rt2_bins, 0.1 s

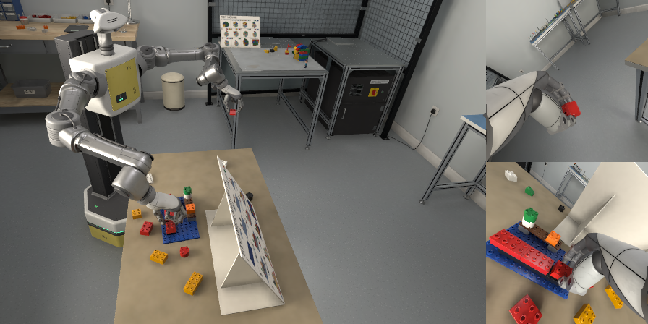R 731 -559 60, 0 -1 -100, 81 59 -1, 25, tips 15 30 134, 26 71 135, 7 72 134, -12 47 60. L 625 253 98, 0 0 -100, -92 -39 0, 25, tips 15 -29 133, 26 -70 135, 7 -70 135, -11 -47 60. Base. Camera 1192 -1178 884, -26 76 -59, 93 37 7

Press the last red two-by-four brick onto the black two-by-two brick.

0 128 128 128 128 128 128 230 128 128 128 128 128 128 128 128 128 128 128 128 128 128 128 128 128 128 231 128 128 128 128 128 128 128 128 128 128 128 128 128 128 128
